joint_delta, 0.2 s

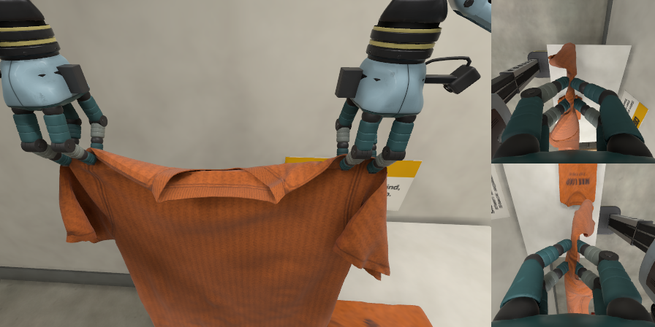R joints 125 34 -81 88 117 -115 -118, 427 -141 1499, 6 0 -100, -100 0 -6, 0, tips 20 -8 131, 19 6 133, -19 3 131, -19 -12 131. L joints 147 50 -112 91 124 -110 -140, 427 267 1499, 6 0 -100, 100 0 6, 0, tips 17 3 130, 19 -12 132, -19 -9 131, -19 7 130. Torso joints 940. Base. Head 3 32. Camera 147 5 1663, 85 4 -53, 5 -100 0

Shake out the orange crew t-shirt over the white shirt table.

R545482480469510502486501t498531479i500455458m500459462r500542467 L517479510472501491497500t501472479i500544464m500542466r500461467 B500500500 E500501
